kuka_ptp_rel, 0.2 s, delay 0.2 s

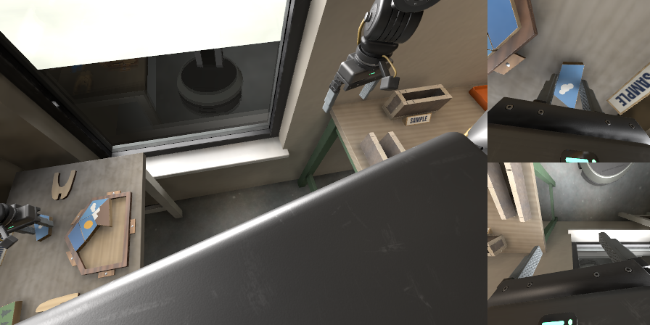R joints -39 123 21 125 -57 8 144, 390 -449 327, 0 0 -100, 0 100 0, 110. L joints 56 41 -81 38 -62 -4 84, 525 527 22, 0 0 -100, -1 100 0, 43. Torso joints 850. Base. Camera 109 -26 777, 43 -19 -88, -40 -92 0

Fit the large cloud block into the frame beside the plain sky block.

R: PTP_REL {A1 0.00, A2 -0.08, A3 -0.04, A4 0.08, A5 0.01, A6 -0.11, A7 0.00}
L: PTP_REL {A1 1.17, A2 3.77, A3 0.83, A4 8.29, A5 -2.40, A6 -2.15, A7 2.16}
L: GRIP(33.9)
